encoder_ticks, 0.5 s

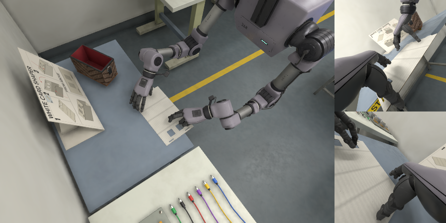R joints 23 6 88 -152 72 150, 597 -130 21, 12 7 -99, 86 50 14, 96, tips 14 -12 123, 26 105 124, 5 106 125, -16 106 122, -40 102 103. L joints 0 -2 107 -148 53 143, 509 60 17, 37 -22 -90, -78 45 -43, 96, tips 15 12 123, 26 -105 124, 5 -106 125, -11 -40 66, -27 -37 60. Torso joints 375. Base. Camera 853 380 935, -30 -38 -87, -82 57 4
2310,2120,3051,322,2864,3755,96,14,-12,123,26,105,124,5,106,125,-16,106,122,-40,102,103,2044,2028,3270,369,2655,3673,96,15,12,123,26,-105,124,5,-106,125,-11,-40,66,-27,-37,60,375,0,0,2048

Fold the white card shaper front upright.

2284,2160,3121,397,2872,3769,94,15,-4,125,26,100,125,5,101,125,-16,101,122,-39,98,105,1981,2047,3329,419,2636,3644,95,15,7,124,26,-100,125,5,-101,125,-11,-39,67,-27,-37,60,374,0,0,2048
